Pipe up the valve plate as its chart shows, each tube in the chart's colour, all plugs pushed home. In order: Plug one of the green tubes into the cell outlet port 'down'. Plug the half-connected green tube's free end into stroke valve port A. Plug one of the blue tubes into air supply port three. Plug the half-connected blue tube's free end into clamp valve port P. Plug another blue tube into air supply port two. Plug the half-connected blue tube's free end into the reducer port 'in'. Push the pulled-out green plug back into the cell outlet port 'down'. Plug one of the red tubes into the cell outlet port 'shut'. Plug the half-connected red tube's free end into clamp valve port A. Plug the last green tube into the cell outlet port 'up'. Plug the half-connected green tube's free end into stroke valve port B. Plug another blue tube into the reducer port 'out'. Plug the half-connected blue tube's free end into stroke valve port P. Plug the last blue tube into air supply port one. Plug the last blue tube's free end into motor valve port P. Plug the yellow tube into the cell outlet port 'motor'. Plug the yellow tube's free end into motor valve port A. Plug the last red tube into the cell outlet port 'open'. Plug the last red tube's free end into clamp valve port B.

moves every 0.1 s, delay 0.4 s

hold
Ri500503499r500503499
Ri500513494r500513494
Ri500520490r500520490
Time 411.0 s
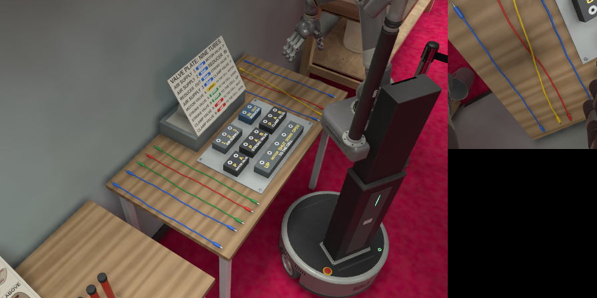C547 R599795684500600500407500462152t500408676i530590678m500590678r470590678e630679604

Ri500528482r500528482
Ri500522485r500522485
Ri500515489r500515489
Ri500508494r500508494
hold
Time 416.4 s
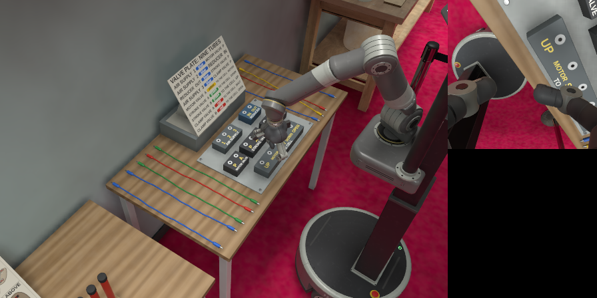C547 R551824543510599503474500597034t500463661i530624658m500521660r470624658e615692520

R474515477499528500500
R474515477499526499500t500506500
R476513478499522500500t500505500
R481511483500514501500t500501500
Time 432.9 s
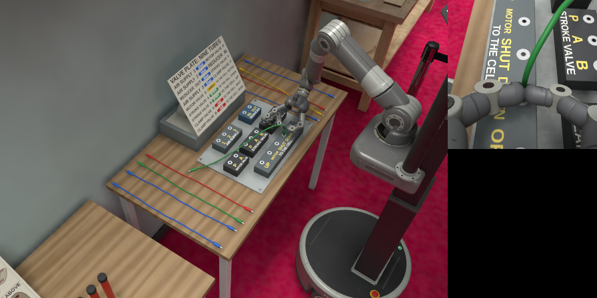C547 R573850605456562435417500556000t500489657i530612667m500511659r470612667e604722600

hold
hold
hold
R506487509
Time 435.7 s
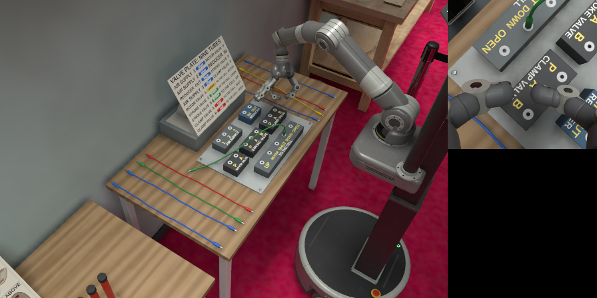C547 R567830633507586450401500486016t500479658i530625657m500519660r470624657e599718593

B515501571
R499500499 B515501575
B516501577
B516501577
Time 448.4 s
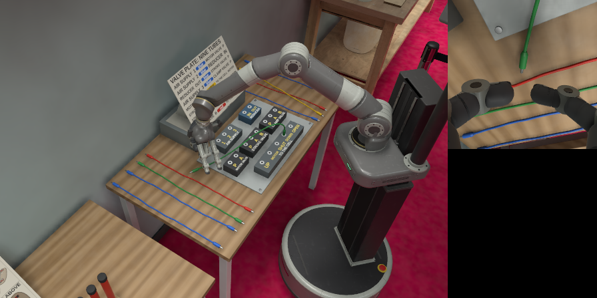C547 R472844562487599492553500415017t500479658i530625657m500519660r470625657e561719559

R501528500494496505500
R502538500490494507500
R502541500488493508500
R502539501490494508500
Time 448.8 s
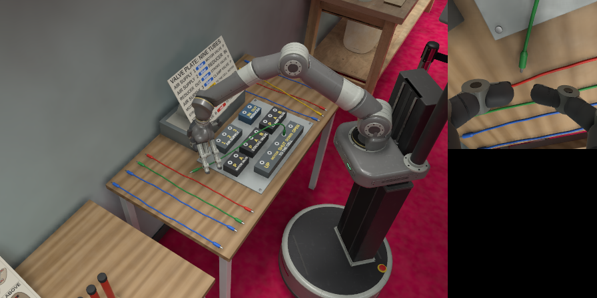C547 R472844562487599491554500416017t500479658i530625657m500519660r470625657e561720560

R501535500493496506500e504533542
R500527499496498503500e503528531
R500517500e501517515
R500508500499500501500e500507505
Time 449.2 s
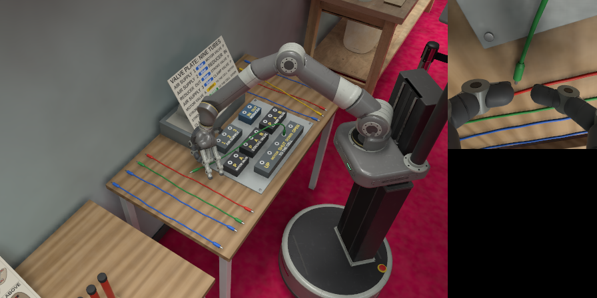C547 R473861562479595477561494421017t500479658i530625657m500519660r470625657e561731576

hold
Rt500500501
Rt500503501m500496501
Rt500504501
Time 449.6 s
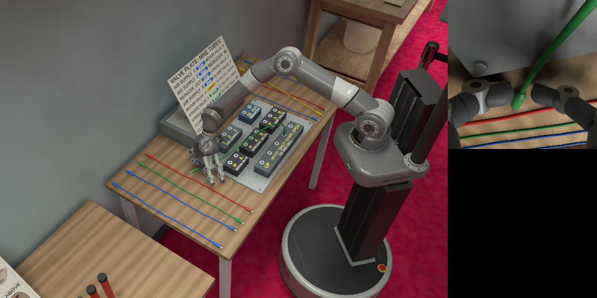C547 R472871562476593471564493423016t500479657i530625657m500519660r470625657e561739584

Rm500495500
Rt500504501m500494500
Rm500494500
Rt500500501m500495500
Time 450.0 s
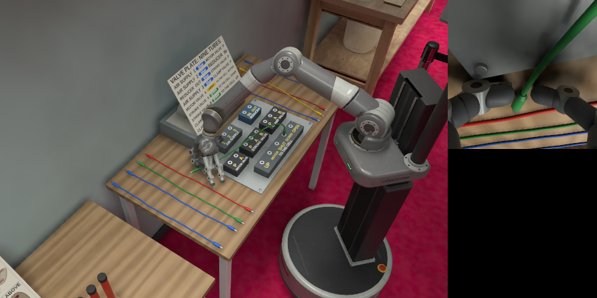C547 R472871562476593471564493423014t500480657i530625657m500518660r470625657e561739584

Rt500498500m500494499
Rm500494499
Rm500494499
Rm500494500
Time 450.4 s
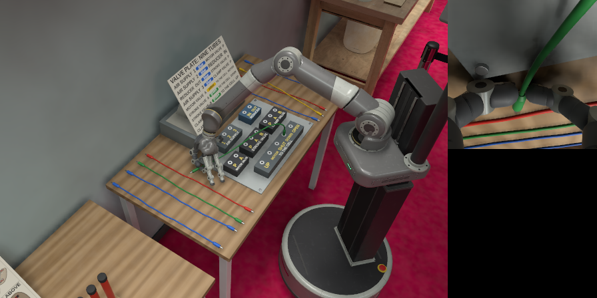C547 R472871562476593471564493423005t500484658i530625657m500512661r470625657e561739584

Rt500503499i500499501m500495497
Rt500510496i500495504m500485490r500497503
Rt500517491i500493506m500476482r500493506
Rt500518490i500493506m500474480r500491508
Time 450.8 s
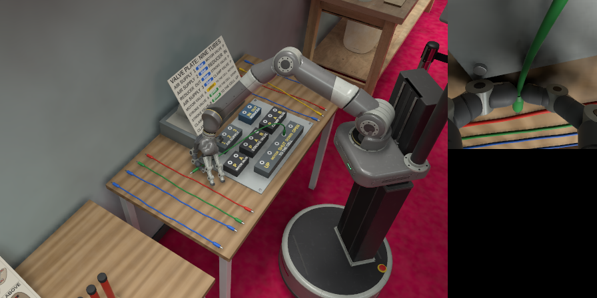C547 R473871562476593471564493423002t500482657i530625657m500507661r470625657e561739584

Rt500517490i500492506r500492507
Rt500517490i500492506m500474480r500492506
Ri500492506r500492506
Rt500517490i500492506
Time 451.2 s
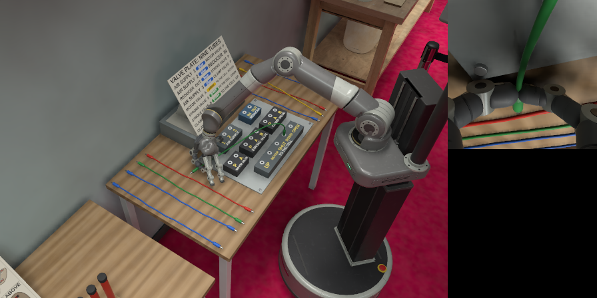C547 R473871562476593471564493423000t500484657i530621660m500505659r470621661e561739584

Rr500495503
Ri500492506r500498502
Rm500473480
R500500500r500497502
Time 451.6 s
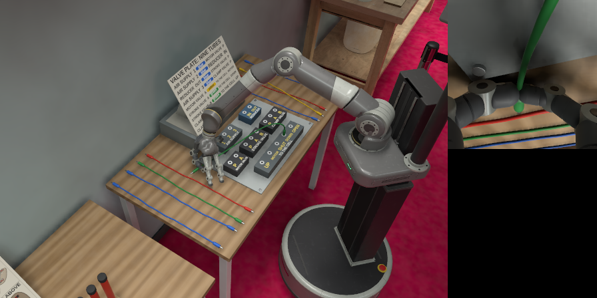C547 R473871562477593470564492423000t500485657i530618662m500505660r470611668e561740585

R500487500r500496503
R501471501501501501500t500518489i500492506
R504454501503505498500i500492505m500473479r500499500
R508444502505510495500t500516490i500492505m500475481r500503498
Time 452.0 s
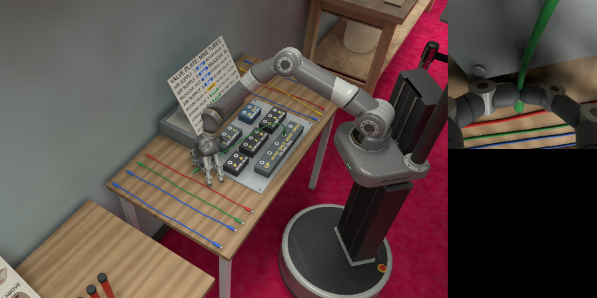C547 R473871562477593470564491423000t500485657i530617663m500505660r470608670e561740585

R511442503507515491500t500518489m500472479
R516447506509520487500i500494503
R523455510509522484500
R530465513507522483500i500496502
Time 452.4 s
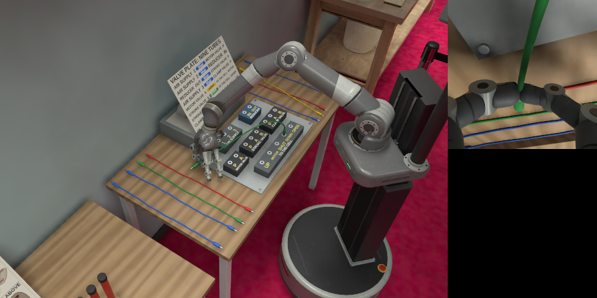C547 R474856562477594474559493420000t500486657i530608670m500505660r470603673e566724579

R535477517506523483500i500496502m500472478
R538486518505523482500i500496502
R539492518503522482500
R539495519501522482500i500498501
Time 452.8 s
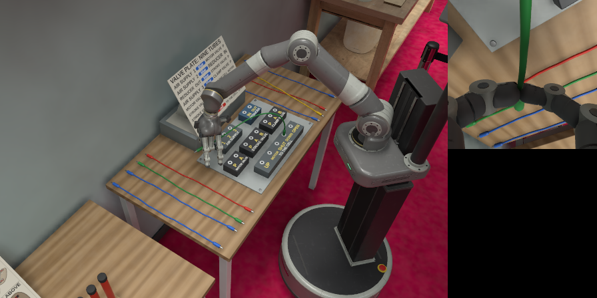C547 R483834566490599490531494405000t500486658i530601674m500505661r470605672e571708563

R541498521500523481500i500498501
R541501522499523481500
R542503521497523482500
R544504522495524483500i500499500
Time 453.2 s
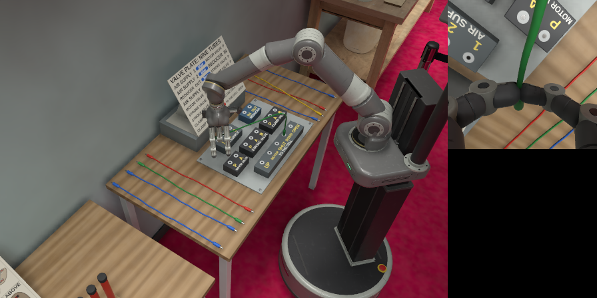C547 R500828574512599495496496400000t500486658i530597676m500505661r470606672e572705559

R547508524493524483500e497514523
R547514524492523484500i500499500e496518526
R538523520492519487500
R527529514494514491500t500517489i500499500m500473480
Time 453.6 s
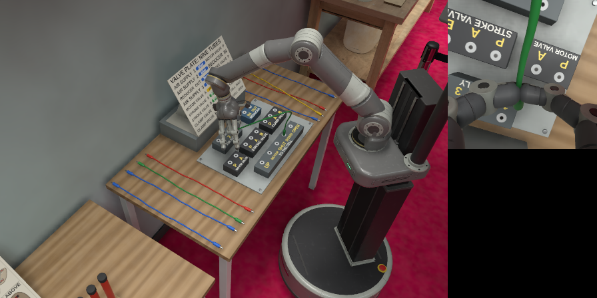C547 R519828583534593484461498408000t500486658i530596676m500505661r470606672e571708565

R515528507497507495500t500515491m500476483r500502499
R505522502499502498500t500512493i500496501m500480487r500500499
R501512500t500510494i500498501m500482488
Rt500509495m500485490
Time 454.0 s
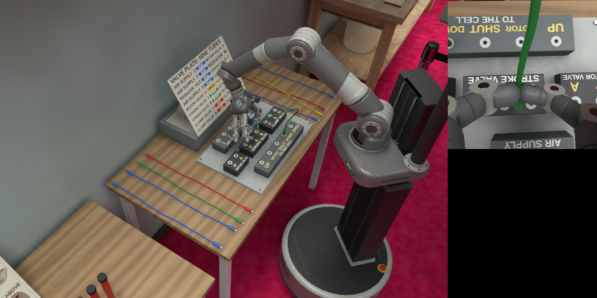C547 R537836591543582461434499425000t500486658i530594676m500505661r470606672e569717577

Ri500501500r500495503
Ri500502499r500492504
Rr500493504
hold
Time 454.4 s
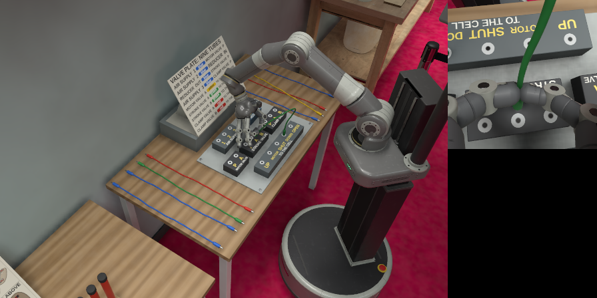C547 R540844592544579458431500428000t500486658i530592677m500506661r470605672e568721579

Rr500497501
R499501500i500501500r500498500
R496505502
R492509504r500499500
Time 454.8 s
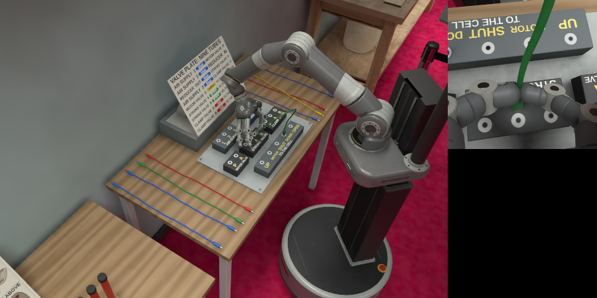C547 R540844592544580458431500428000t500486658i530593677m500506661r470598675e568721579

R493512505
R495512504r500499501
R497510503
R498508502
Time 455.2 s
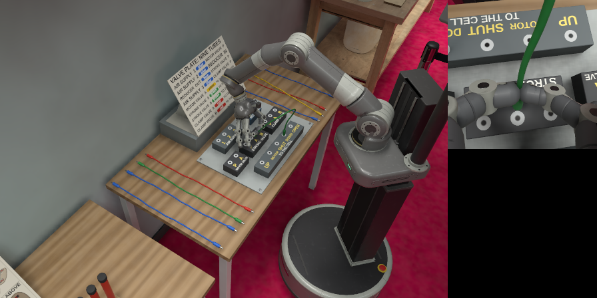C547 R538846593544580458431500428000t500486658i530595676m500506661r470596676e566724579

R498507502t500510494m500483489
R497508503t500512493m500481487
R495506505t500513492m500478485
R492503508t500515491m500476483
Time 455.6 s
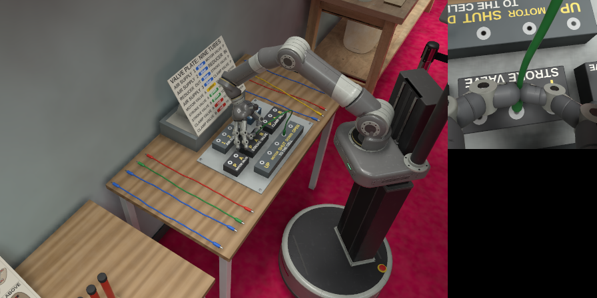C547 R537849594544579458431500428000t500486658i530594676m500506661r470595676e565728581

R491503509t500517490m500474481
R493505508t500518489m500471478
R496505506
R497503504
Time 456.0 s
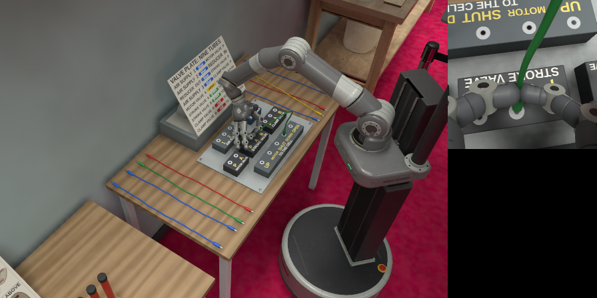C547 R536849595544580458431500428000t500486658i530594676m500505661r470595676e565728581

R497503503
R497504504
R497504504m500472478
R498504503
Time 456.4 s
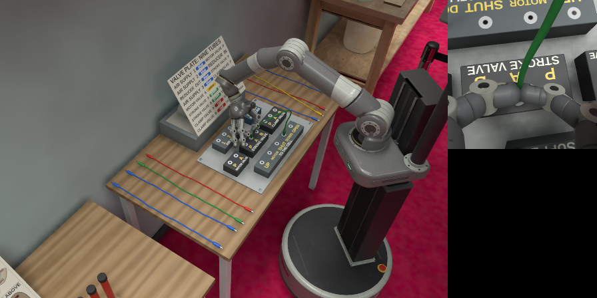C547 R533849598544580458431500428000t500486658i530594676m500505660r470595676e564730582

hold
hold
hold
R501505501
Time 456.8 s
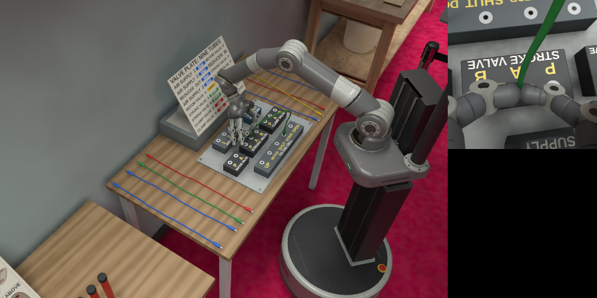C547 R532849599544579458431500428000t500486658i530594676m500505660r470595676e563732583

R502506500
R502508500
R501509500
R501510500
R501509501
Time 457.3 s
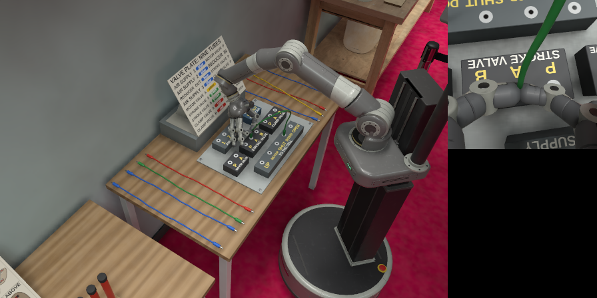C547 R532850599544580458431500428000t500486657i530594676m500505660r470595676e563732583

hold
hold
R501503500
R501499500m500472479
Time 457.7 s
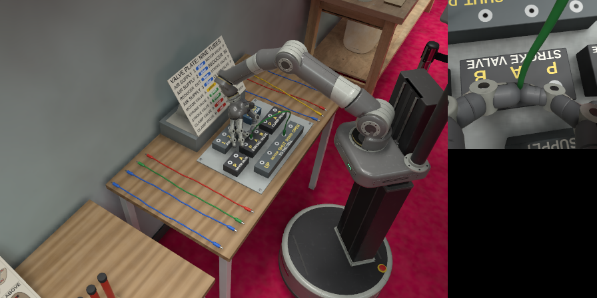C547 R533851599544580458431500428000t500486657i530594676m500505660r470595676e563733583

R501498500t500512493i500508496m500481486r500508496
R500499501t500501498i500519489m500499495r500517491
Rt500494500i500523486m500512499r500528482
Rt500493500i500520487m500514499
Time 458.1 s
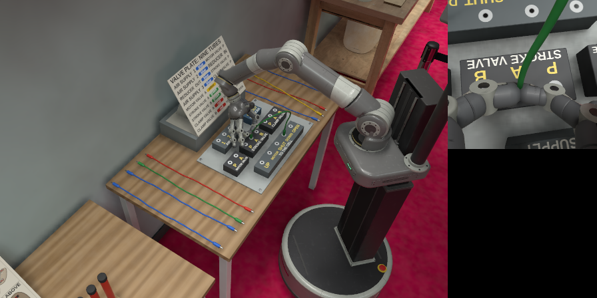C547 R533851599544580458431500428000t500486658i530594676m500505660r470595676e564732583

R500499500t500493500i500513490m500512499r500512491
Ri500508493m500506500r500506495
Rt500499500i500505496m500501500
Rm500499501
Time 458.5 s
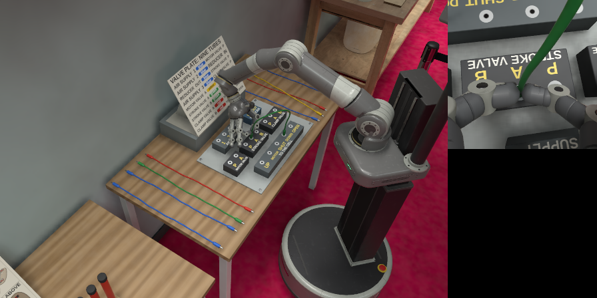C547 R533850599544580458431500428008t500482658i530616664m500514659r470619662e564732583

hold
hold
hold
hold
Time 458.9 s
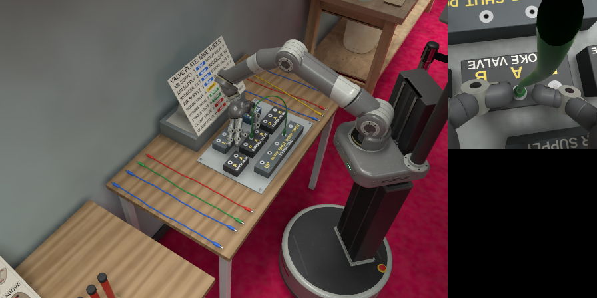C547 R533850599544580458431500428017t500479657i530625657m500519660r470623658e564732583

hold
hold
hold
hold
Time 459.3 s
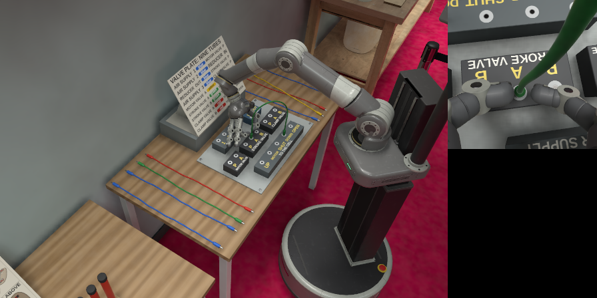C547 R533850599544580458431500428016t500479658i530625657m500519660r470623658e564732583

hold
hold
hold
hold
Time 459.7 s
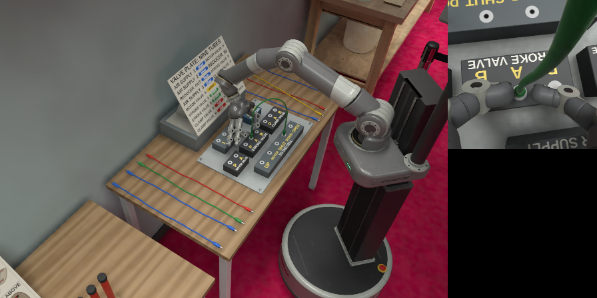C547 R533850599544580458431500428016t500479658i530625657m500519660r470623658e564732583

R495486505
R489471511
R485456514501500501500
R484448515501500501500
R484441514502500502500
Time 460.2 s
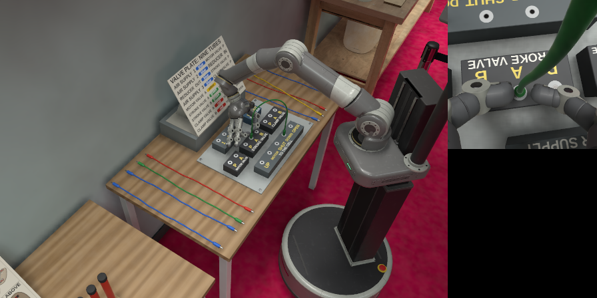C547 R533850599544579458431500428016t500479658i530625657m500519660r470623658e564731583

R486441511503501503500
R487440503504508504500
R487443491505516504500e516467483
R487455472506522504500
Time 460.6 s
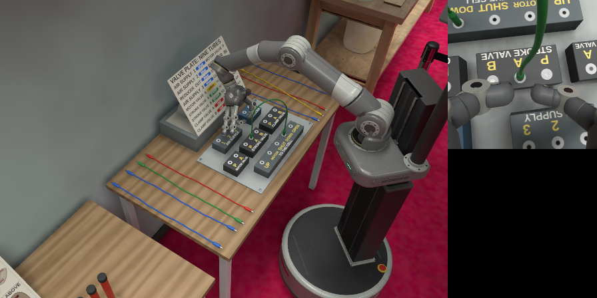C547 R526829606542581460431500428016t500479658i530625657m500519660r470623658e568724582

R487469454506526504500
R489482445506527503500
R492491443506528502500
R494497445507528502500
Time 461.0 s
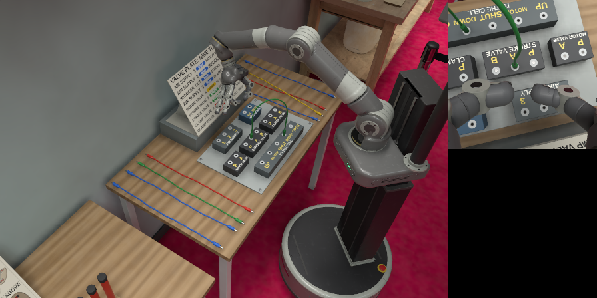C547 R519804605530587460420500440016t500479658i530625657m500519660r470623658e575709575

R494499446507528502500
R494499447507528501500
R494499448507528500500
R495499450507528499500
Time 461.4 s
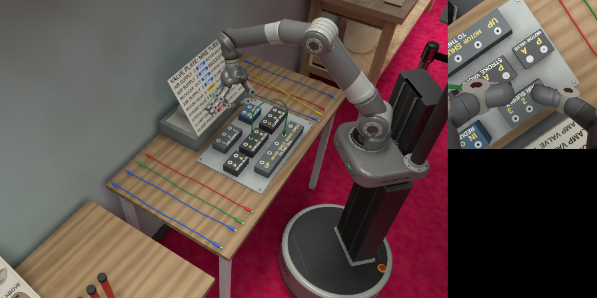C547 R514797581509592461402501479016t500479658i530625657m500519660r470623658e586693557

R495499452506528499500
R495499453506527498500
R495500454506526497500
R494500454505526497500
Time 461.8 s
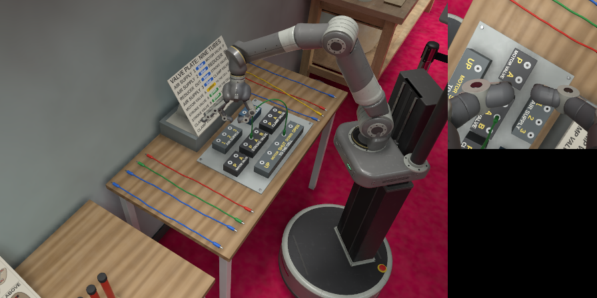C547 R511797558494596471403500522016t500479658i530625657m500519660r470623658e597684542

R494500453505526496500
R494500452505527496500
R494500450504528495500e495507466
R493501450503528495500
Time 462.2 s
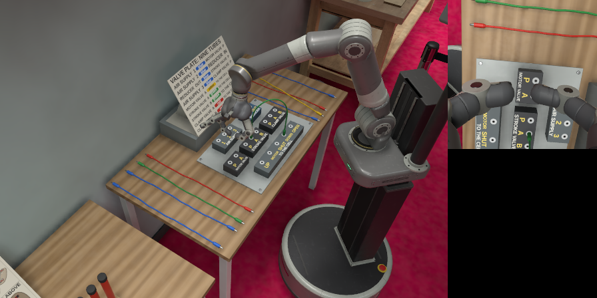C547 R508797537488598484420500560016t500479658i530625657m500519660r470623658e602682531

R493504449503528494500
R494511450502528494500
R494520453501528494500
R494532459500528494500
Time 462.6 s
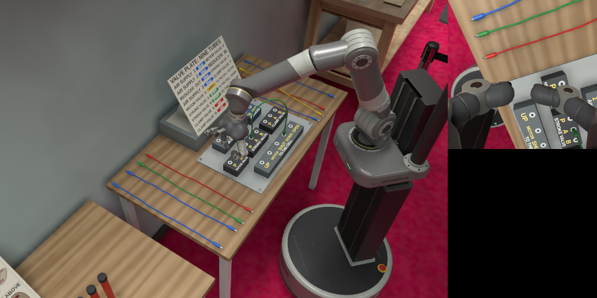C547 R506797516491599495452500588016t500479658i530625657m500519660r470623658e600685516

R495543468500529493500
R496552479499528494500
R497559490498527495500
R499557498497525495500
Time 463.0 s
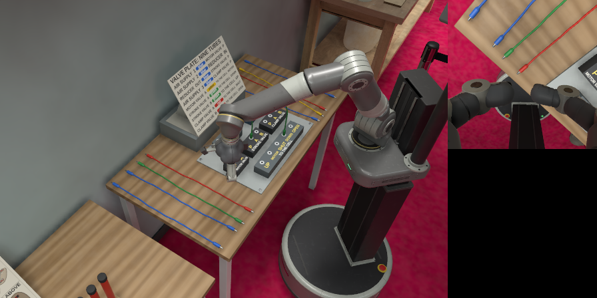C547 R503804494500600500494500600016t500479658i530625657m500519660r470623658e591696501

R500551501497521496500
R500540502498514498500
R500529502498507500500
R500516501499503500500
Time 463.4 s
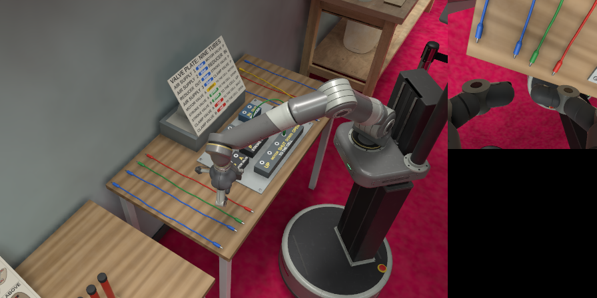C547 R502828486510600498536499593016t500479658i530625657m500519660r470623658e579712492

R500506501
hold
hold
R500501501
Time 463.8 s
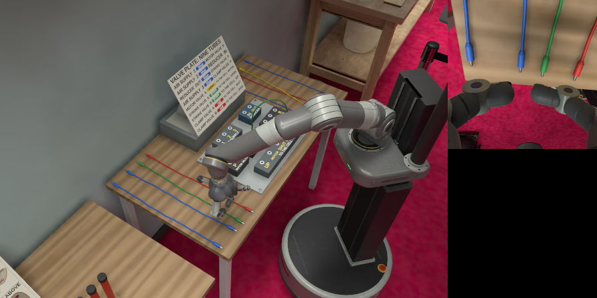C547 R502844486512599493553500585016t500479658i530625657m500519660r470623658e574719490

R501513500499500497500
R501526500497501492500
R500537500496501488500
R500542500496501486500
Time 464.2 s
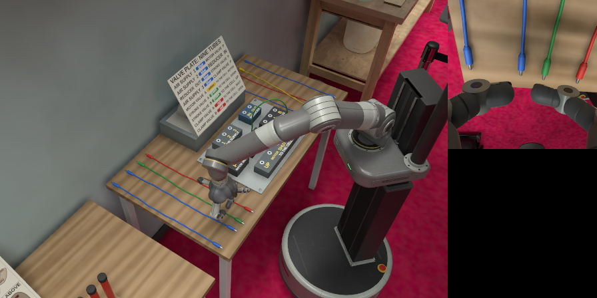C547 R501844486512599493553500585016t500479658i530625657m500519660r470623658e574719490

R501540499496502488500
R500534500497502493500
R500524501498501497500
R500516500
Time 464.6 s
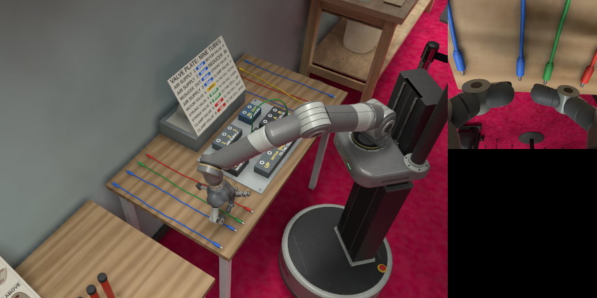C547 R502857486526596489554495584016t500479658i530625657m500519660r470623658e562735494

R500508500
hold
Rt500504501m500495500
hold
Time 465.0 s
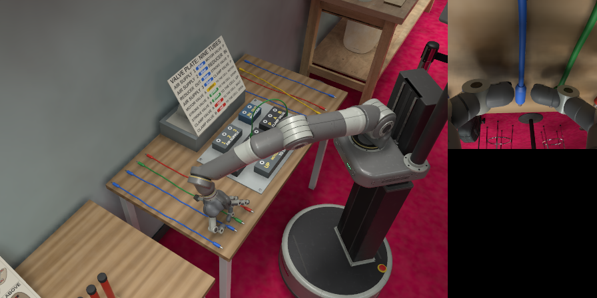C547 R502870486535592485555493583016t500479658i530625657m500519660r470623658e557747496

Rm500495500
Rt500503501m500495500
Rt500503501m500495500
Rt500503501m500495500
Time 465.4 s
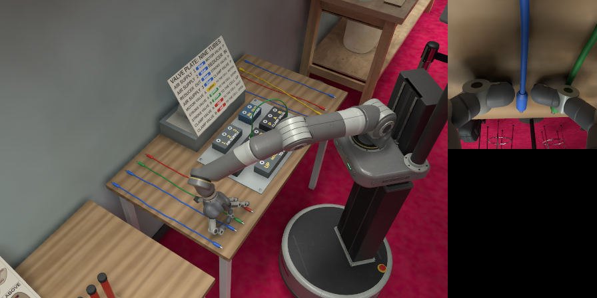C547 R502871486535593485555493583013t500481657i530625656m500517660r470623658e557747496

Rt500504500m500495500
Rt500504500m500495500
Rt500504500m500494500
Rt500505500m500497499
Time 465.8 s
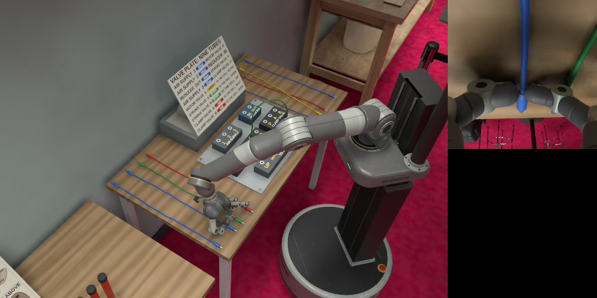C547 R502871486535593485555493583003t500485658i530625656m500511660r470623658e557747496

Rt500506496i500498502m500488493r500499500
Rt500513491i500494505m500478484r500496503
Rt500518487i500492507m500470477r500493506
R501502500i500492507r500493506
